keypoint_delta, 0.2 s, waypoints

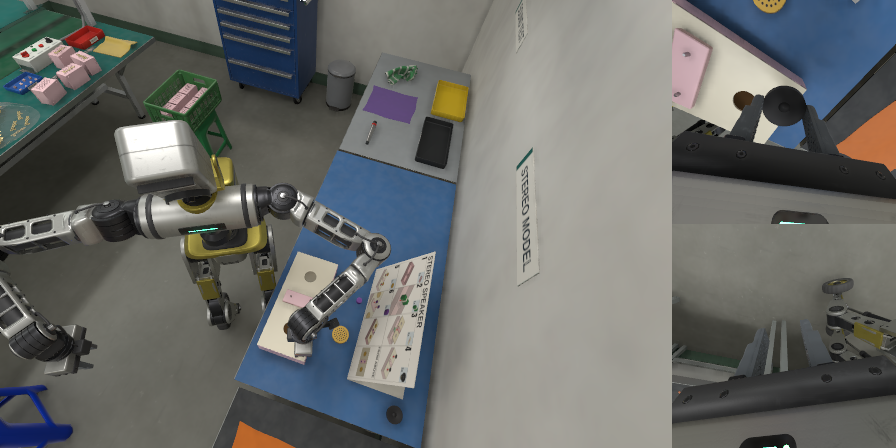R -608 979 150, 0 100 0, -19 0 98, 40. L -17 995 201, 0 100 -1, 4 -1 -100, 49. Base. Camera 1932, 7 84 53, 100 -8 0

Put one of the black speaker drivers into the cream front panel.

R500500500 L468514539494500517501499488 B500500500
